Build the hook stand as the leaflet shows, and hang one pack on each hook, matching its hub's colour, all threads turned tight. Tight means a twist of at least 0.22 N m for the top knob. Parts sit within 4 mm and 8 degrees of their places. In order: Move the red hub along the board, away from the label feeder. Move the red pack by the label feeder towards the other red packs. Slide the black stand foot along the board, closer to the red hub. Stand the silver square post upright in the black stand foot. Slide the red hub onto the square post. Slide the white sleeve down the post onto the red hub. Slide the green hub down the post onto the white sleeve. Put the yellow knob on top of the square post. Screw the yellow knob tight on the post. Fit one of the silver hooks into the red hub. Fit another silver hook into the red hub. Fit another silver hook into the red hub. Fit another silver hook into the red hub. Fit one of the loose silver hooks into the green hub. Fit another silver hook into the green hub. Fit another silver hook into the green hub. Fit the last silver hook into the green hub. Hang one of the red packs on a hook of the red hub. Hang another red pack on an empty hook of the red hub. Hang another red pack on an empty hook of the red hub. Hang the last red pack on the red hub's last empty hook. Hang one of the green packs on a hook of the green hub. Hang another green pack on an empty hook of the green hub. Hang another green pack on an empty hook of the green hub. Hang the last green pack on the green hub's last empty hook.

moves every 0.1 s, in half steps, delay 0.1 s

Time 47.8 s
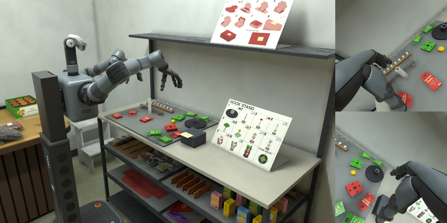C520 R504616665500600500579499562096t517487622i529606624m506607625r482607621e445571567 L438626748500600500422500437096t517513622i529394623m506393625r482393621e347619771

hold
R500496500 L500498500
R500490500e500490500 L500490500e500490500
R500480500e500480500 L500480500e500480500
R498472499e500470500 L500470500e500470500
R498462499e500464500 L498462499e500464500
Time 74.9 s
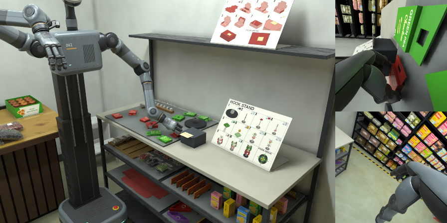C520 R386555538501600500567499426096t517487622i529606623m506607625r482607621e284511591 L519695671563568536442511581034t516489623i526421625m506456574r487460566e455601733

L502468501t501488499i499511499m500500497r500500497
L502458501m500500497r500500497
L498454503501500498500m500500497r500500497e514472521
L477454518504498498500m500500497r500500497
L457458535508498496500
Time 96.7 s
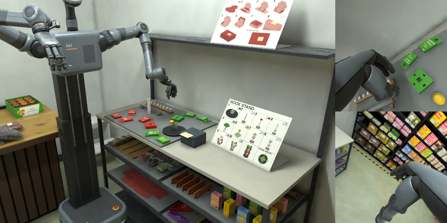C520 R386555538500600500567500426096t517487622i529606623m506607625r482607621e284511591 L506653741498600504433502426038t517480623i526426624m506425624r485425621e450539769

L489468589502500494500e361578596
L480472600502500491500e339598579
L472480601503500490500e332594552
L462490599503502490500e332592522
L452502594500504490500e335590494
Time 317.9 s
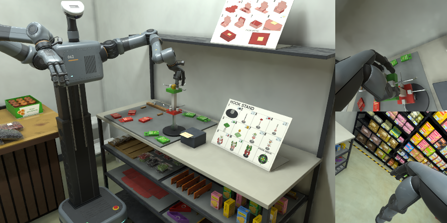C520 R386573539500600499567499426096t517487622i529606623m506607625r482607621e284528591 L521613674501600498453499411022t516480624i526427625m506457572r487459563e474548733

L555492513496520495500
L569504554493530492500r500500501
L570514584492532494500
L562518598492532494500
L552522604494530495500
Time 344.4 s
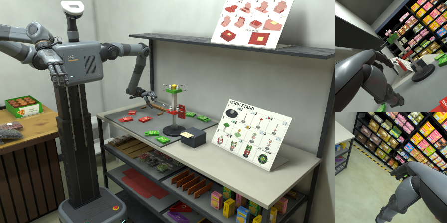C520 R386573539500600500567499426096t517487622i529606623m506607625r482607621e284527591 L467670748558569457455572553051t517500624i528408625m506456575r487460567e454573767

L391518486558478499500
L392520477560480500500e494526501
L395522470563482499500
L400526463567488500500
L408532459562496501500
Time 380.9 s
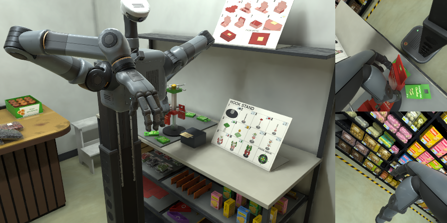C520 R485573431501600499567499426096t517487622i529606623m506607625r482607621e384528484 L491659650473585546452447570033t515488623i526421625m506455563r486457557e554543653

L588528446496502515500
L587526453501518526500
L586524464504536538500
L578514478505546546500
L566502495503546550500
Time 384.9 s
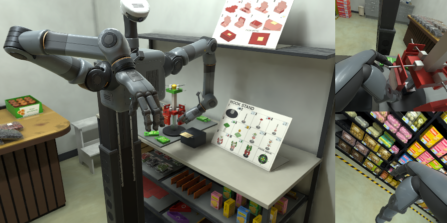C520 R485573431500600500567499426096t517487622i529606623m506607625r482607621e384528484 L524672670453569555566486574036t516490624i527420625m506455563r486457557e557553654

L512500487t500505500i501494500m500500502r500501501
L525498473t501510500i501489500m500500506r500501505
L531498465t501508500m500501508r500503507
L533498462500502500500m500501508r500502507
L539498457500512500500r500501505
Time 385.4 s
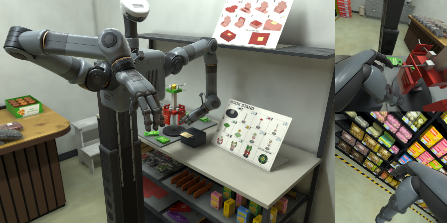C520 R485573431500600500567499426096t517487622i529606623m506607625r482607621e384528484 L530671663453569555566486574050t517499624i528409625m506456571r487460563e558553653

L544498451499528502500m500500504r500500503
L551498445504548505500
L556500445508562506500r500500501
L555500456510570507500
L549498471511572508500
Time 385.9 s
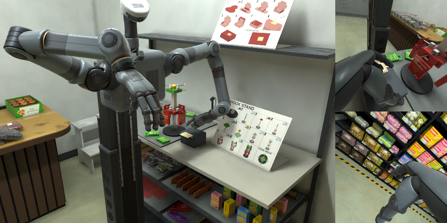C520 R485573431500600500567499426096t517487622i529606623m506607625r482607621e384528484 L545671650480565573592487537051t517500624i528408625m506456575r487460566e562561651

L541498488508572509500
L533498499503572510500
L525498513498570513500e512512487
L518496526495570516500
L513494537490568523500
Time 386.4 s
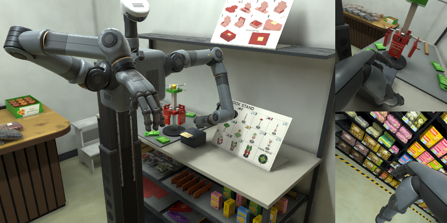C520 R485573431500600499567499426096t517487622i529606623m506607625r482607621e384527484 L555670652524564573596497472051t517500624i528408625m506456575r487460567e565567647

L508494546489564529500
L504496555487560535500
L503496560486558539500
L501494566487554545500
L500494567489550549500
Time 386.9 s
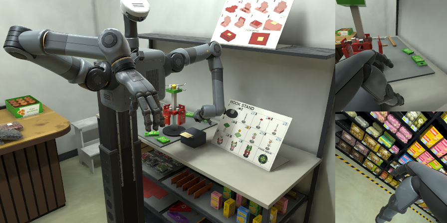C520 R485573431500600500567499426096t517487622i529606623m506607625r482607621e384527484 L558670665533583546563517424051t517500624i528408625m506456575r487460567e561556650

L497496570493548552500
L499496572497548555500
L498498573499544554500
L498498573503542557500
L497500575507542558500
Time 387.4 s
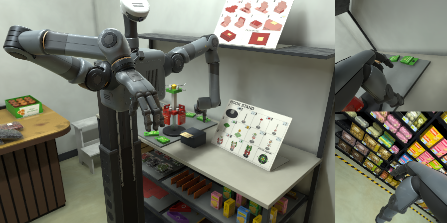C520 R485573431500600500567499426096t517487622i529606623m506607625r482607621e384527484 L556669684503594535512534407051t517500624i528408625m506456575r487460567e558549651

L498500576510544557500
L496502579513544557500
L496504579514544555500
L498506580515544554500
L500506584515544551500
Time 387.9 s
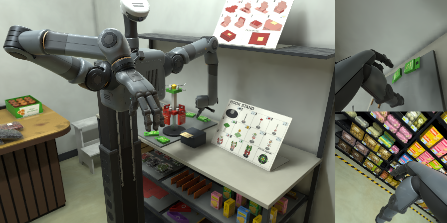C520 R485573431501600500567499426096t517487622i529606623m506607625r482607621e384527484 L554670707473582551455536418051t517500624i528408625m506456575r487460567e558553653

L503510590514542545500
L508512596507536538500
L522518598490520517500
L537526595473502500500
L545540571457492488500
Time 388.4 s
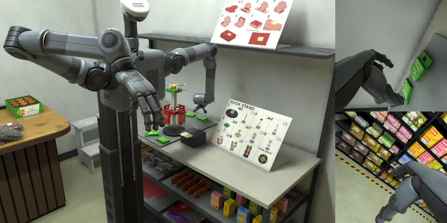C520 R485573431501600500567499426096t517487622i529606623m506607625r482607621e384527484 L558674732467576555429519432051t517500624i528408625m506456575r487460567e557561656

L547550545452490481500
L533544519465494487500
L515532504483498492500
L504516498
L501506498498500499500
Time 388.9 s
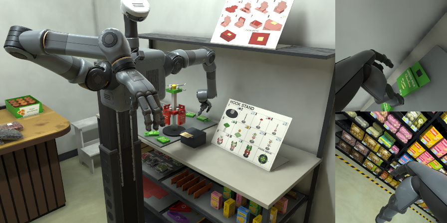C520 R485573431500600500567499426096t517487622i529606623m506607625r482607621e384527484 L565684738472590532434507425051t517500624i528408625m506456575r487460567e555569658

L501500498
hold
hold
hold
L497514500t500495500i500505500e502516497
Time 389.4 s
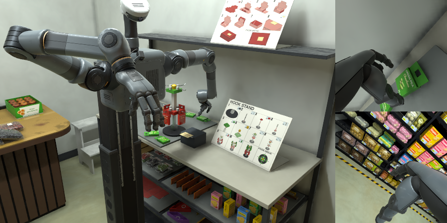C520 R485573431500600500567499426096t517487622i529606623m506607625r482607621e384527484 L565685737472591532434506425051t517500624i528408625m506456575r487460567e555569658

L496530499502498501500
L497538498
L499536502t500496500i500505500
L499532502t500496500i500505500
L500526500t500496500i500505500
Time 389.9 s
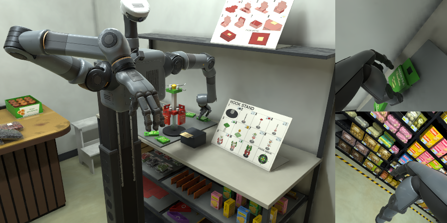C520 R485573431500600500567499426096t517487622i529606623m506607625r482607621e384527484 L565693738472590533434506425041t517493624i527416625m506456575r487460567e555578657

L498514499t500497500i500505500
L498504499t500497500i500505500
Li499505500
Lt500497500i499505500
Lt501500500i500501500
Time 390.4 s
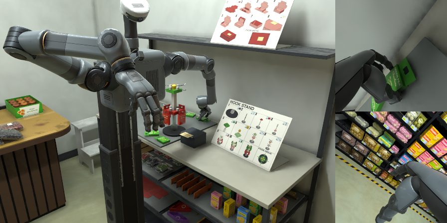C520 R485573431500600500567499426096t517487622i529606623m506607625r482607621e384527484 L565695737472590533434506425036t516491623i526422625m506456575r487460567e555580657

Lt501495500i500504499m500500499r500500499
L500500500t501490500i499508499m500500497r500500497
L500486500t501489500i499509499
L500468500t501489499i499511498m500500497r500500497
L500456500t501489499i499512498m500500497r500500497
L500454497501496496500m500500497r500500497
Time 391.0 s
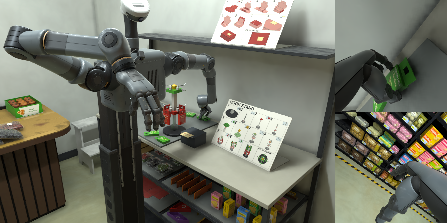C520 R485573431500600499567499426096t517487622i529606623m506607625r482607621e384527484 L565691738472590533434506425033t516489624i526423625m506456571r487460563e556574657

L498454486504476478500i499511499m500500497r500500497
L494454471504458461500m500500497r500500497
L492458454506450455500
L490460443507446453500m500500497r500499498
L490460433509446454500
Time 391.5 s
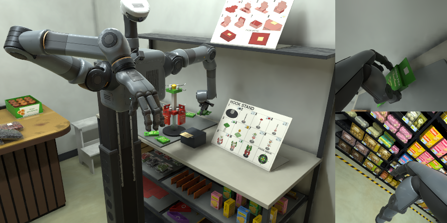C520 R485573431500600499567499426096t517487622i529606623m506607625r482607621e384527484 L564679730489595530465525410033t516489623i526423625m506456567r487460559e557560656

L491460428511446456500
L492462424509444457500m500499498r500499499
L490460423511442458500
L490458423513440460500
L490458423511440461500
